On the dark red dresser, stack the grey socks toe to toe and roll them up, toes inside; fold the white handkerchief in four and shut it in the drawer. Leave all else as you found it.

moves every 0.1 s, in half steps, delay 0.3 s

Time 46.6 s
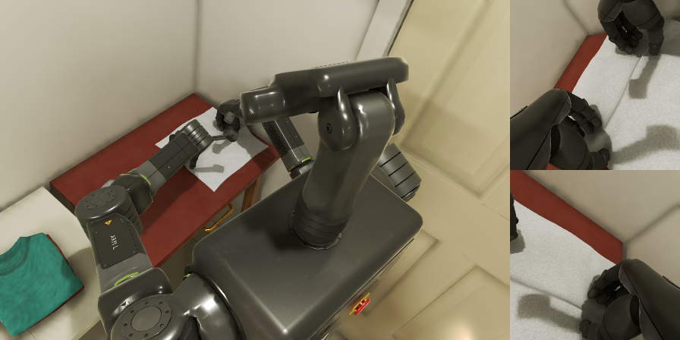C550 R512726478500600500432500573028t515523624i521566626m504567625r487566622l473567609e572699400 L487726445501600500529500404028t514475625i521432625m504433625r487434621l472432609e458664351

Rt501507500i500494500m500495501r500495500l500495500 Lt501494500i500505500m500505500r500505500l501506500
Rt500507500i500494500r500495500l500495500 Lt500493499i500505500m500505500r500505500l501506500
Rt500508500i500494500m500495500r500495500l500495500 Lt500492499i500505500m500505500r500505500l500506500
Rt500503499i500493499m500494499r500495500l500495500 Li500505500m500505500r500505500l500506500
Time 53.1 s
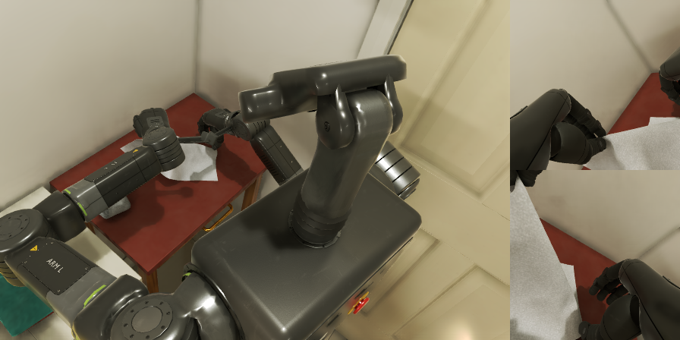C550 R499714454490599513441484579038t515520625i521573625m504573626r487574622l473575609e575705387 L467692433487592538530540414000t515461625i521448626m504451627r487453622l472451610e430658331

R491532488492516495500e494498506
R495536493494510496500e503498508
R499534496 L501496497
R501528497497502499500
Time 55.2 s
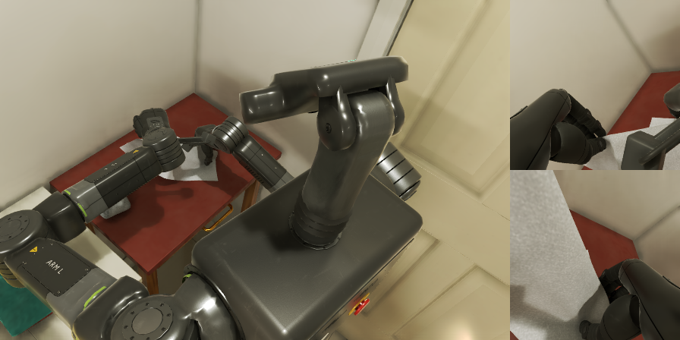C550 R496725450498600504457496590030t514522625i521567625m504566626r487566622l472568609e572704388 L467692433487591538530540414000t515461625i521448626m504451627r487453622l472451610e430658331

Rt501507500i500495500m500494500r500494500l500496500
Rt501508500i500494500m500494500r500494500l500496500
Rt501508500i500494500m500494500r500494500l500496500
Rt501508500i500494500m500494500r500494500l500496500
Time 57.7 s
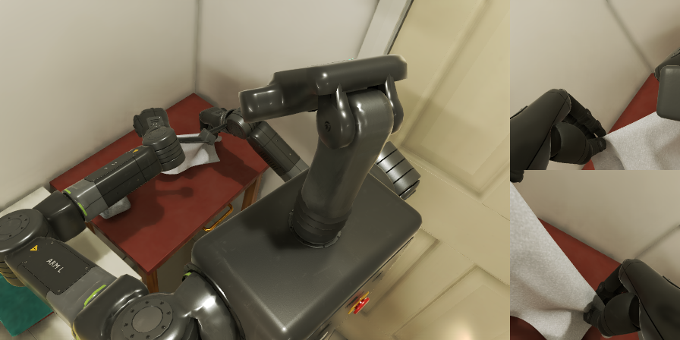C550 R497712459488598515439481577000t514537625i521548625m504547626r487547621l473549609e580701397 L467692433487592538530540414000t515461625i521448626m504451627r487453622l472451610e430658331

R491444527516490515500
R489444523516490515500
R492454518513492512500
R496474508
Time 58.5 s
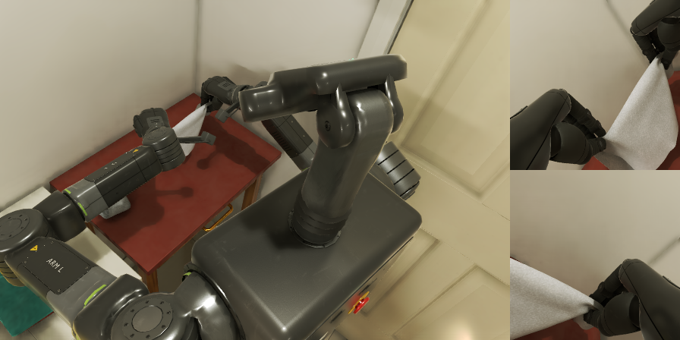C550 R494695470471591528434459564000t514537625i521547625m504547626r487547621l473549609e584696404 L467692433487592538530540414000t515461625i521448626m504451627r487453622l472451610e430658331

hold
hold
hold
hold
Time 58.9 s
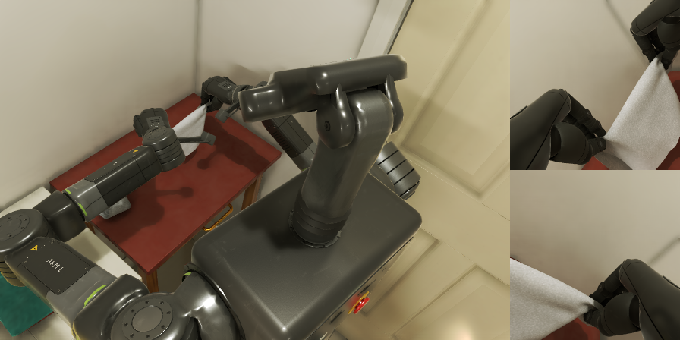C550 R494695470471591528434459564000t514537625i521547625m504547626r487547621l473549609e584696404 L467692433487592538530540414000t515461625i521448626m504451627r487453622l472451610e430658331

hold
hold
hold
hold
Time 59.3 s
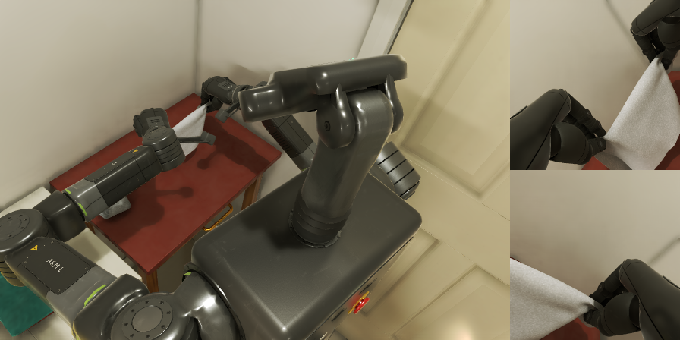C550 R494695470471591528434459564000t514537625i521547625m504547626r487547621l473549609e584696404 L467692433487592538530540414000t515461625i521448626m504451627r487453622l472451610e430658331

R512524487504502505500 L515528484507500502500
R527550475510502509500 L531556469513500506500
R540564464510502511500 L546570458515500505500
R543556461510502509500 L549560459512500504500e522554479
R547554460 L553562457507500502500e524548483
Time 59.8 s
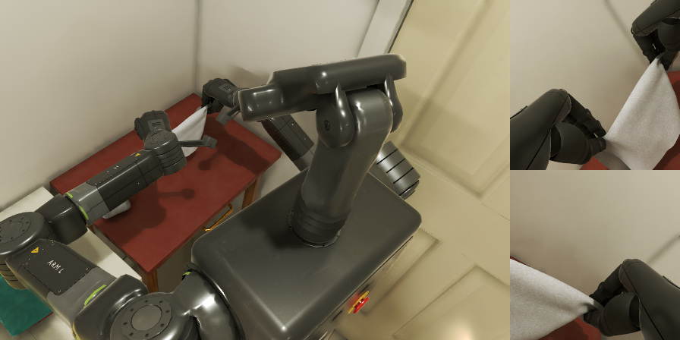C550 R496699469469590530436457564000t514537625i521547625m504547626r487547621l473549609e585697402 L469695432486590540530543415000t515461625i521448626m504451627r487453622l472451610e431659331

R547552460503500501500 L551558458e525544487
R548548461 L551554458e527544486
R546544462 L549548459e528538488
R543536465 L546542462e524532491
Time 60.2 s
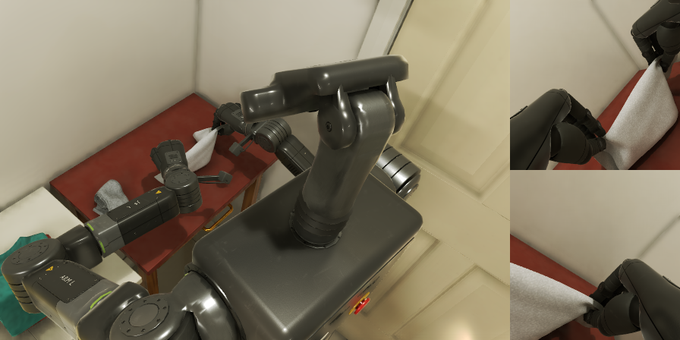C550 R505710461465587535439451562000t514537625i521547625m504547625r487547621l473549609e596702387 L479708424484587547529549418000t515461625i521448626m504451627r487453622l472451610e435671326

R539532467497500497500 L541536466497500499500
R537530467 L538534469495500498500
R532526471497500497500 L534530471
R521516482 L522520479497500499500
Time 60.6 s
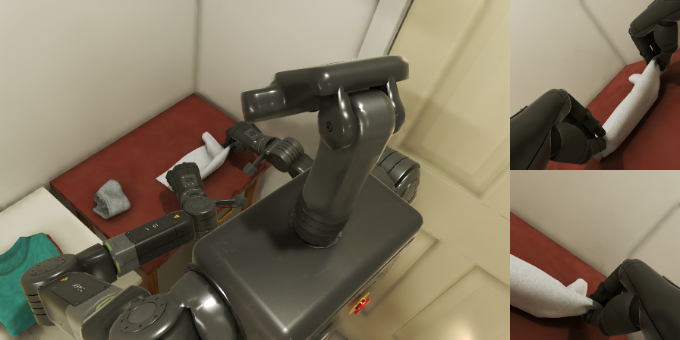C550 R514719454465587535439450561000t514537625i521547625m504547625r487547621l473549609e607701377 L489718416484587547529549418000t515461625i521448626m504451627r487453622l472451610e441679324

hold
hold
hold
hold
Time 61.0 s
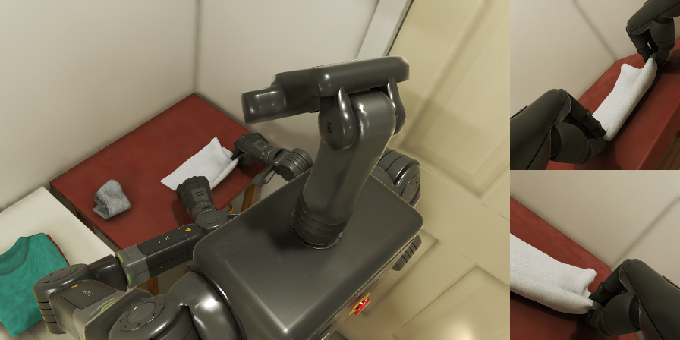C550 R520723449466588534438453562000t514537625i521547625m504547625r487547621l473549609e613699371 L495723411485588545529547417000t515461625i521448626m504451627r487453622l472451610e445684322

L498498501
R497500499 L497498503
L495500504
hold
hold
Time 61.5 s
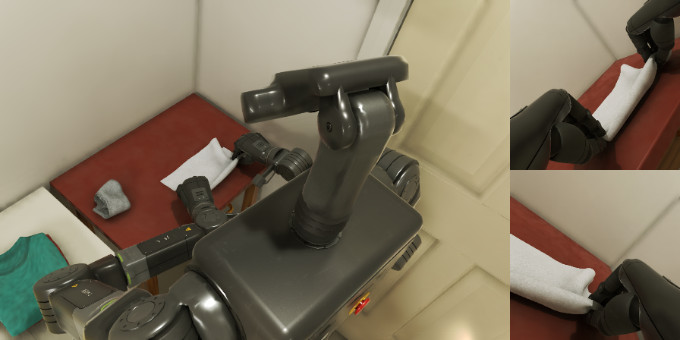C550 R520723449467588533438453562000t514537625i521547625m504547625r487547621l473549609e613699371 L495723411485588544529547417000t515461625i521448626m504451627r487453622l472451610e445684322

hold
R500496500t503521492i499493497m500496497r500501501l500501500 L499496498t502481493i499511496m501506497r500499500
R499494498t502512496i500504501m500503499r500507501l498507501 L499494498t501494497i500499499m500495499r499491501l497491501
R501494497t501498498i500513501m500515501r500514501l498515501 L501492496t500514500i501480502m500481500r498473503l498480502
R501494496t501490499i500518501m500517500r500516501l499516501 L500492494t500525500i501473500m500469501r498468501l500473500
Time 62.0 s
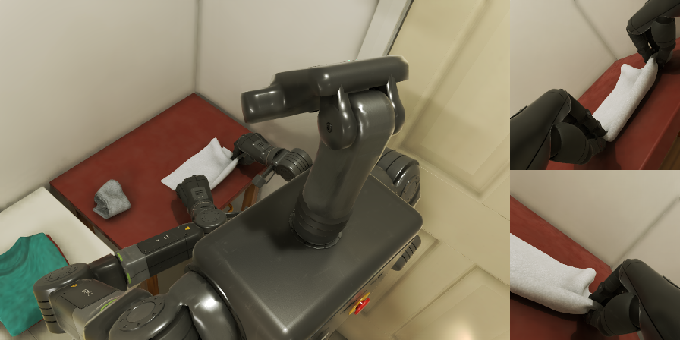C550 R520724449467588533438453562000t514537625i521547625m504547625r487547621l473549609e613699371 L494723412485588544529547417000t515461625i521448626m504451627r487453622l472451610e445684322

R505492492t501486500i499517500m500516500r501510500l501513500 L504488482498502501500t500526500i500479499m500477499r500478499
R512490487t500490501i500510500r500508499 L509480471497504499500t500515499i500489498m500488498r502490497l501491499e487492494
R515490484m500503500r500505499l501504499 L509468467493512498500l501493499
R514486484499500498500 L508460476489520498500t500501500
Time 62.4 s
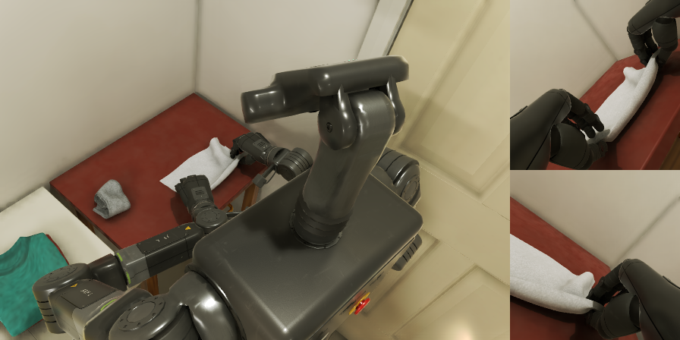C550 R520723449467588533438453562007t515536623i521558626m504559626r487560622l471562610e613699371 L495722411485588545529547417024t515471625i521432627m504433627r485430624l470432611e445684322

R514482484497500497500 L508464497482526498500
R512474485494500496500 L506472521480530499500
R512472485494500496500 L507480542478534499500
R511472483497498497500 L506484553478536499500e479432548
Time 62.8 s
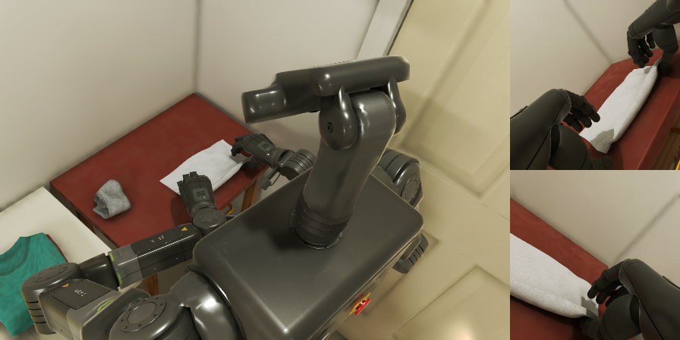C550 R523721446467588533438453563026t515526624i521567626m504567625r487568622l472569609e616698368 L497717405489590541523543413050t515486624i521421625m504421625r487420621l472419610e440681321

R508484482503496501500 L505488556480534499500e487430552
R506494481507496508500 L503490556480534499500
R503502478511494513500 L503492556480536499500
R502504476514494514500 L503496556481536501500
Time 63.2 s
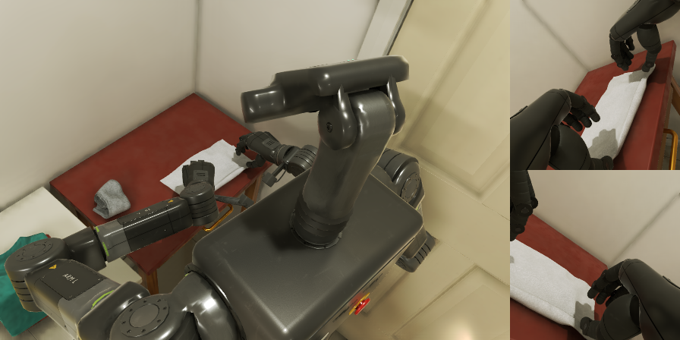C550 R526716443469590530436457564026t515526624i521567626m504567625r487568622l472570609e620696369 L499713412497596529502529404050t515486624i521421625m504421625r487420621l472418609e435670328

R502508476514494514500 L505504554482536502500
R503508478514494514500 L503512550484536504500
R503508478514492516500 L501518551489538504500
R503508478514492516500 L499520551489538504500e548484544
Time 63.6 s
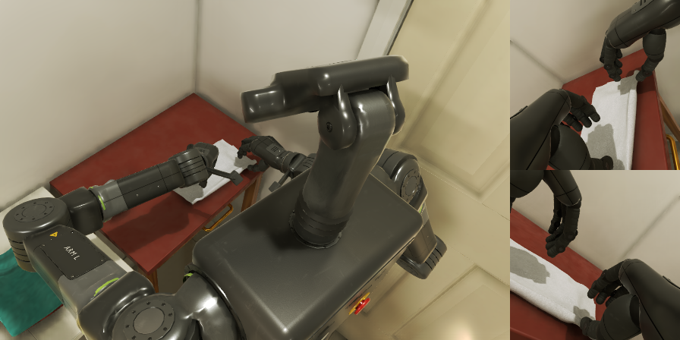C550 R527716439461585535437448558026t515526624i521567626m504567625r487568622l472570609e624693363 L500712423502599515478516404050t515486624i521421625m504421625r487420621l472418609e436656339

R503508478512492517500 L499520551489538506500e558520536
R503508478512494515500 L502520546491536503500e566544529
R501506485 L503514526494524502500e547536517
R500500494503498503500
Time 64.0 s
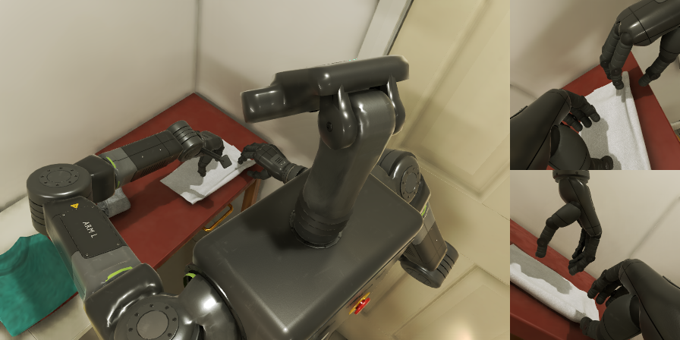C550 R527717435451577541441436549026t515526624i521567626m504567625r487568622l472570609e627691357 L501715433502600505453505412050t515486624i521421625m504421625r487420621l472418609e443647349

R497498499 L497500499
hold
hold
R520498491503500503500 L516502492500502500500e506512500
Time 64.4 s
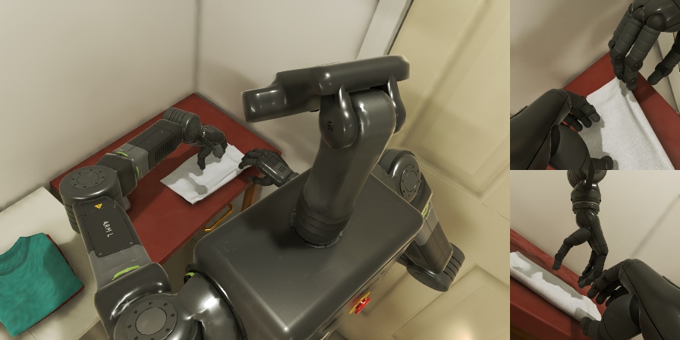C550 R528718432444571543444429544026t515526624i521567626m504567625r487568622l472570609e629689355 L501718440500600500439500421050t515486624i521421625m504421625r487420621l472418609e452653353

R538498482505500507500 L531504487500504500500e512522498
R547498477507500508500 L539508484500504500500
R541498479507500508500 L534512483
R534502483506500506500 L528518483500502500500
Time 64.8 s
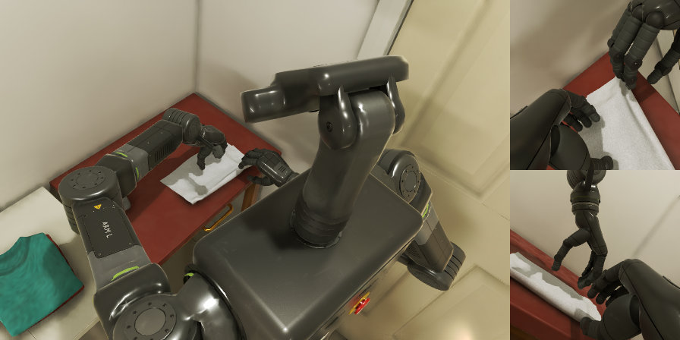C550 R528718432444570544445428543026t515526624i521567626m504567625r487568622l472570609e630688354 L502718439500600500438500421050t515486624i521421625m504421625r487420621l472418609e452654353

R527502486505500507500 L521520486500504500500
R518502491504500505500 L516518490
R512500493503500503500 L512516491e509520497
R505500496 L510510492e509522495
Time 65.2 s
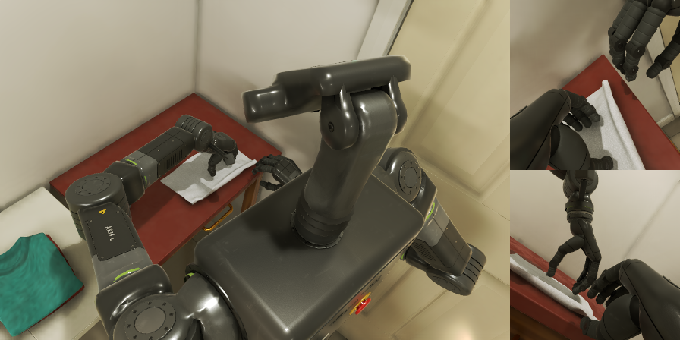C550 R538718427439564547449423539026t515526624i521567626m504567625r487568622l472570609e636681349 L510722436500600500437500423050t515486624i521421625m504421625r487420621l472418609e455658353

R501500497501500502500 L508504493e506518494
L510498492500502500500
L511500490500504500500
L515500488
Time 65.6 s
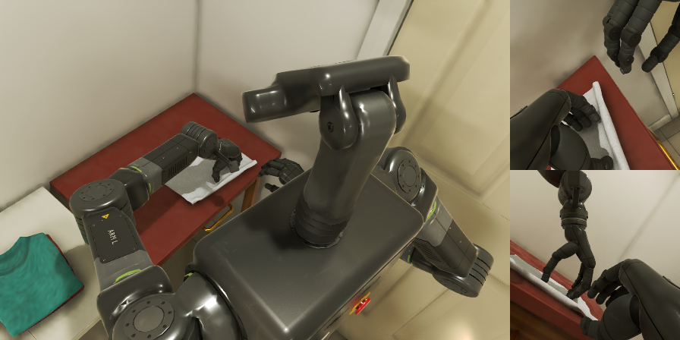C550 R541718426438562548451421538026t515526624i521567626m504567625r487568622l472570609e637680348 L513725434500600500436500423050t515486624i521421625m504421625r487420621l472418609e456661352

L513500489499502498500
L508498493
L501498497500502500500
hold
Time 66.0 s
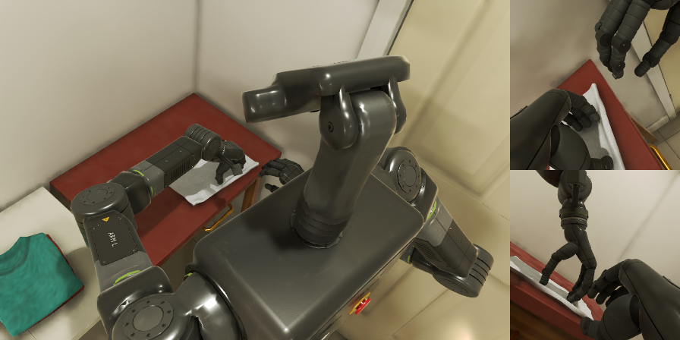C550 R541718426437561548452421538026t515526624i521567626m504567625r487568622l472570609e637680348 L516725432500600500434500425050t515486624i521421625m504421625r487420621l472418609e456663351

hold
L501498497
L506498494
L509498490
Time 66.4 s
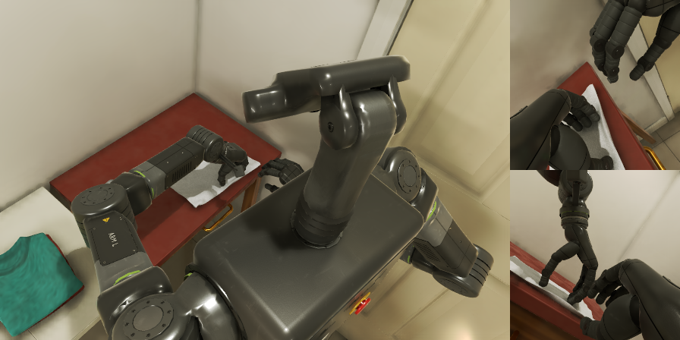C550 R541718426438561548452421538026t515526624i521567626m504567625r487568622l472570609e637680348 L517725432500600500433500425050t515486624i521421625m504421625r487420621l472418609e456663351

L509500490500502500500
L509500490
L509500490500502500500
L509498490499502498500
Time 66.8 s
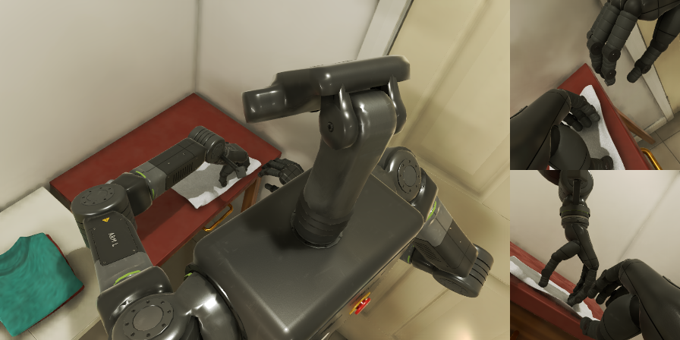C550 R541718426438561548452421538026t515526624i521567626m504567625r487568622l472570609e637680348 L518724431500600500433500425050t515486624i521421625m504421625r487420621l472418609e456663351

L508498493
L504492494
L501484497
L491476503
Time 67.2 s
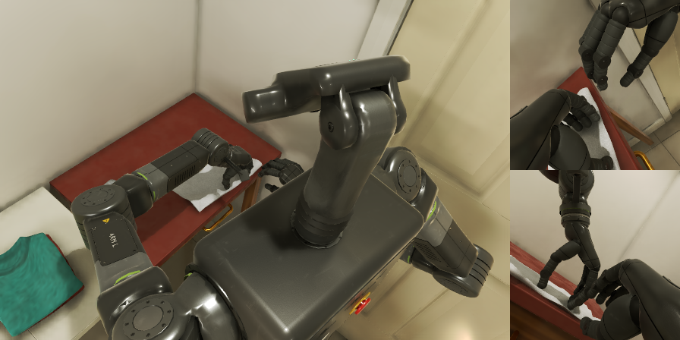C550 R541718426438561548452421538026t515526624i521567626m504567625r487568622l472570609e637680348 L520725429500600500432500426050t515486624i521421625m504421625r487420621l472418609e456663351

L480472509
L466476519
L456484525
L451490529
